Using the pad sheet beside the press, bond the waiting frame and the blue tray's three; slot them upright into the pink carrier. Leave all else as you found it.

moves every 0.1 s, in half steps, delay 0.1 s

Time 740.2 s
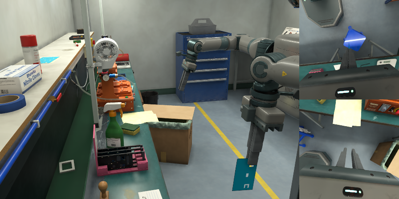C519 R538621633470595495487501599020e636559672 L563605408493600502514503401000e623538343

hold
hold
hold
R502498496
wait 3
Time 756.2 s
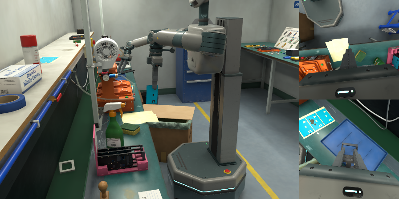C519 R424641836463585463428499569035e531562851 L499605593493600502515503401000e560538528

R591510398498426498500
R585516400498426498500
R580520402498426500500e480502495
R576522403498426500500
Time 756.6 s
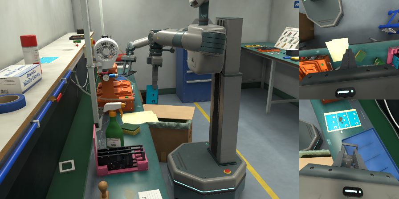C519 R439643820481585451407500536035e534562852 L499605593493600502515503401000e560538528

R570522409500428500500
R563520422500436500500
R550516436500448500500
R533510460500466498500
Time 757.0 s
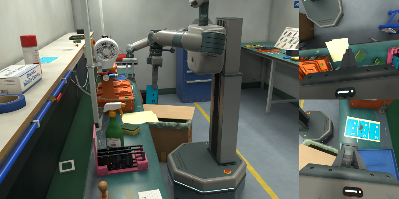C519 R449647806500585447400499498035e530562850 L499605593493600502515503401000e560539528

hold
hold
hold
hold
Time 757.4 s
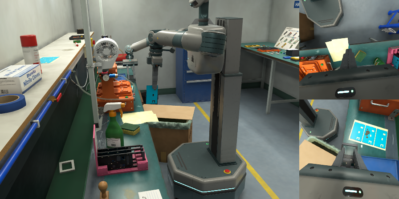C519 R452648802507585448401500487035e527563849 L499605593493600502515503401000e560539528

hold
hold
R502498500
R502500500
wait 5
R502510500
R502522500498500502500
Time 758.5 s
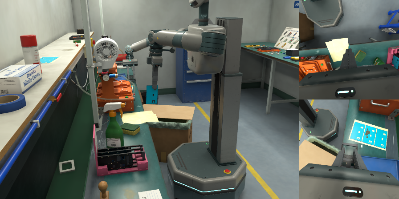C519 R452648802507585448401500487035e527563849 L499605593493600502515503401000e560539528

R502530500
R504532500498502502500
R502528500
R502522498
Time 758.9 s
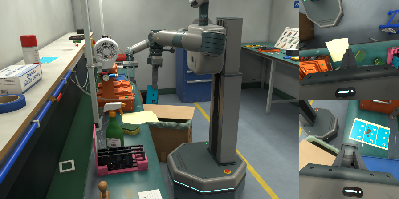C519 R452652802506584447401500487035e527565849 L499605593493600502515503401000e560539528

R502514498
R502506498500500500490
R502502498500500500490
R502500498500500500490
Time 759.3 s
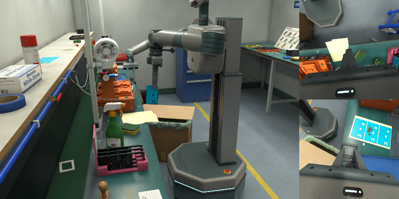C519 R452655802506584447401500488027e526565849 L499605593493600502515503401000e560538528

R500500498500500502495
hold
hold
R500498498
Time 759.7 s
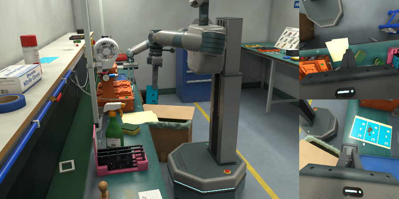C519 R452655802506584447401500488020e526565849 L499605593493600502515503401000e560539528

R500482498
R500462498500502500500
R500448496504518498500
R500442494508538497500
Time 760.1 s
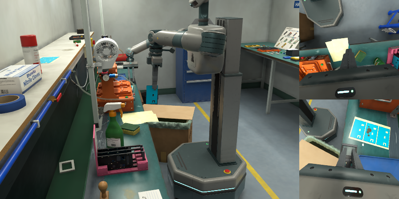C519 R452652802505584447401499489020e527565849 L499605593493600502515503401000e560539528

R498452494512564495500
R495462490514582495500
R495472490516590493500
R495476490516592493500
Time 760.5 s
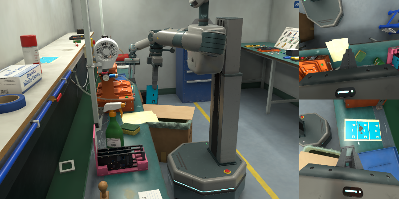C519 R451646801491588454403502523020e535561852 L499605593493600502515503401000e560539528

R495480492514590493500
R496482496514592493500
R496486498509594491500
R496488500509596491500
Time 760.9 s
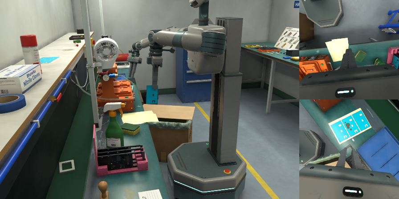C519 R450643800475592470426502567020e542559854 L499605593493600502515503401000e560539528

R498490502505600490500
R498494504505602490500
R498496506503608490500
R500498506501614492500e445506484
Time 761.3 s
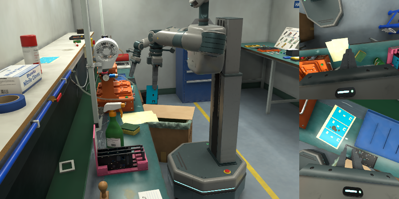C519 R450642800470595489471502596020e541559854 L499605593493600502515503401000e560538528

R501498508501620492500
R504498506502624494500
R506500504502628496500e420510469
R508500499502630500500
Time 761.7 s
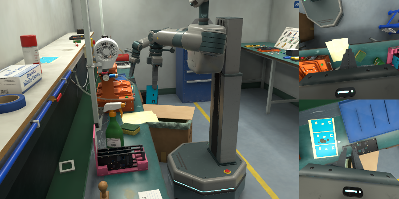C519 R450642802474596509535501593020e532561851 L499605593493600502515503401000e560538528

R510500497504632502500
R510500495504624504500
R512502493504612504500
R512502493504590504500e444510468
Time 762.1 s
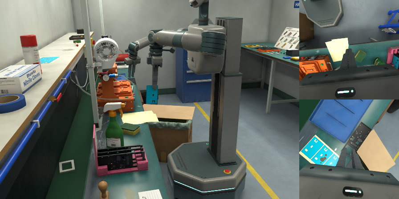C519 R451642801486596525588500548020e519563846 L499605593493600502515503401000e560538528

R510500493504566502500e458502477
R506498496502540502500
R504498498
R502498500500508500500
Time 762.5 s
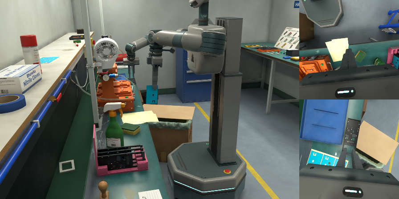C519 R452643800495595530599500515020e512564842 L499605593493600502515503401000e560539528

hold
hold
hold
R502514500500502500500
R502532500
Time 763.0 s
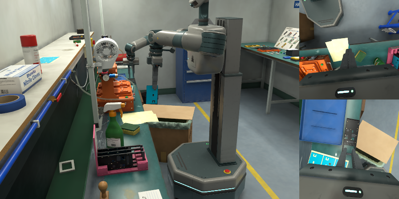C519 R452643800496595531599500513020e512564842 L499605593493600502515503401000e560539528

R502550500500504500500
R500556500
R502552500
R502542500500502500500
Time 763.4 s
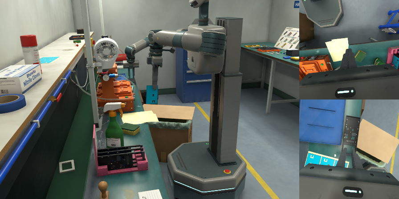C519 R452649800497595531599500511020e511566841 L499605593493600502515503401000e560539528

R502532500
R502524500
R502516500
hold
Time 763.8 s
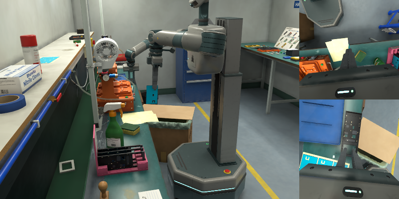C519 R452655800497595531599500510020e510568840 L499605593493600502515503401000e560539528

hold
R502504502500500500522
hold
R498504502
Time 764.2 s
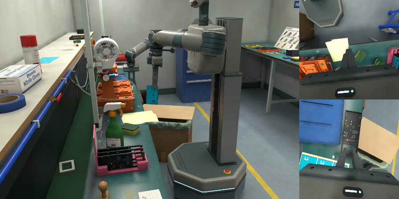C519 R453656800497595531599500510035e510569840 L499605593493600502515503401000e560539528

hold
hold
hold
hold
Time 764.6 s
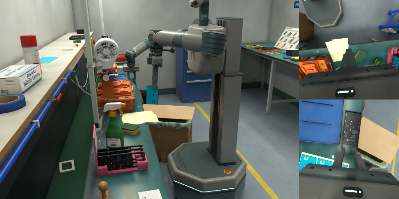C519 R453656800497595531599500510035e510569840 L499605593493600502515503401000e560539528

hold
hold
hold
hold
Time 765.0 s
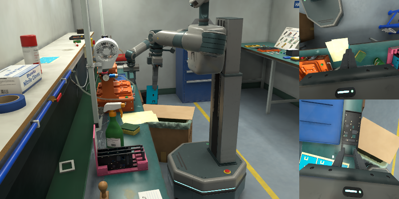C519 R453656800497595531599500510035e510569840 L499605593493600502515503401000e560539528

hold
hold
hold
hold
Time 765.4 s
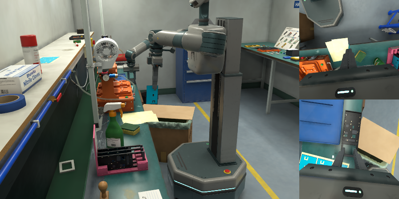C519 R453656800497595531599500510035e510569840 L499605593493600502515503401000e560539528

hold
hold
hold
hold
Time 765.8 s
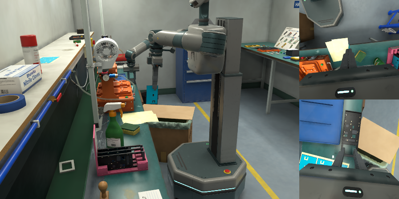C519 R453656800497595531599500510035e510569840 L499605593493600502515503401000e560539528

hold
hold
hold
hold
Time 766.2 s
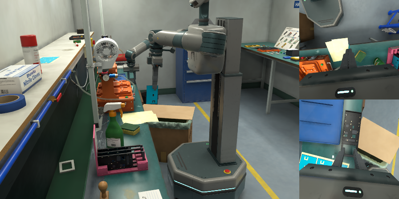C519 R453656800497595531599500510035e510569840 L499605593493600502515503401000e560539528

hold
hold
hold
hold
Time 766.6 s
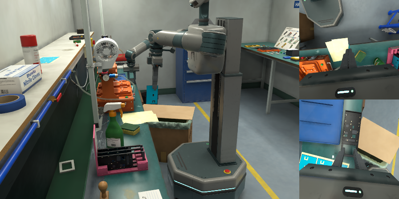C519 R453656800497595531599500510035e510569840 L499605593493600502515503401000e560539528

hold
hold
hold
hold
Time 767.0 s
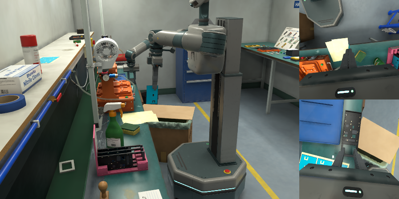C519 R453656800497595531599500510035e510569840 L499605593493600502515503401000e560539528

hold
hold
hold
hold
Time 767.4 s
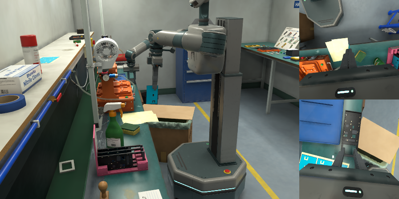C519 R453656800497595531599500510035e510569840 L499605593493600502515503401000e560539528

hold
hold
hold
hold
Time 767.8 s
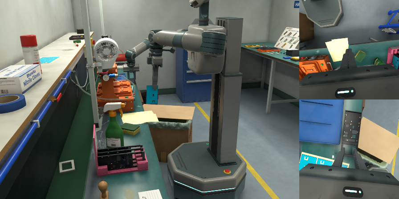C519 R453656800497595531599500510035e510569840 L499605593493600502515503401000e560539528

hold
hold
hold
hold
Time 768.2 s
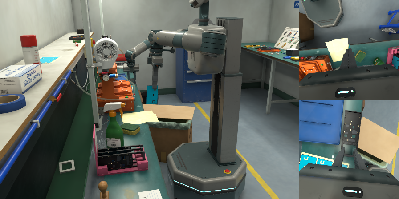C519 R453656800497595531599500510035e510569840 L499605593493600502515503401000e560539528

hold
hold
hold
hold
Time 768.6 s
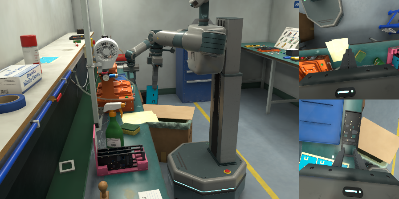C519 R453656800497595531599500510035e510569840 L499605593493600502515503401000e560539528

hold
hold
hold
hold
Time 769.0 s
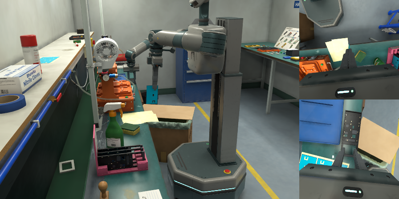C519 R453656800497595531599500510035e510569840 L499605593493600502515503401000e560539528

hold
R498502502
R498490502
R498476502
